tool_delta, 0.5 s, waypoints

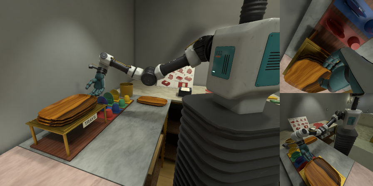R -302 244 734, -33 24 -91, 8 97 23, 31, tips 15 24 125, 21 69 125, 4 70 126, -12 70 122, -28 71 109. Base. Camera 445, 1 32 95, 100 -2 0

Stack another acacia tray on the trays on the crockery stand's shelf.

R500500507500500500499t500499500m500499500r500500500l500500500 B500500500
